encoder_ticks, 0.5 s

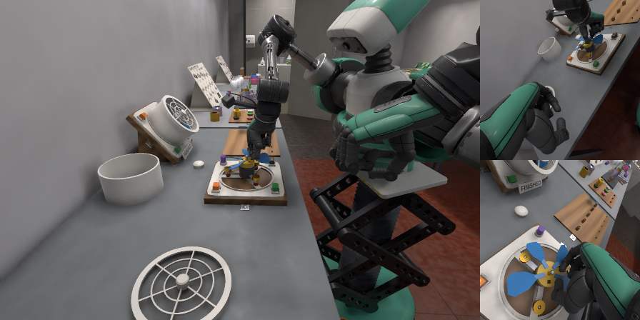R joints 139 2 -115 99 118 -92 172, 419 23 929, 7 17 -98, 3 -99 -16, 4, tips 17 33 107, 18 61 108, 7 43 69, -10 42 60, -22 41 54. L joints 130 117 -79 132 117 -89 -13, 306 358 1048, 0 0 -100, -81 58 0, 4, tips 17 -33 106, 18 -60 108, 7 -43 74, -10 -40 66, -21 -39 60. Torso joints 180. Camera 523 656 1237, -9 -90 -43, -99 11 -1
3625,2070,734,3170,3387,1000,4001,4,17,33,107,18,61,108,7,43,69,-10,42,60,-22,41,54,3527,3374,1153,3555,3375,1032,1906,4,17,-33,106,18,-60,108,7,-43,74,-10,-40,66,-21,-39,60,180

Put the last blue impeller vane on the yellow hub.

3663,2182,746,3261,3311,992,3840,4,18,34,107,18,60,108,6,43,74,-10,40,65,-21,39,59,3527,3373,1153,3555,3374,1033,1907,4,17,-33,106,18,-60,108,7,-44,74,-10,-40,66,-22,-39,59,180
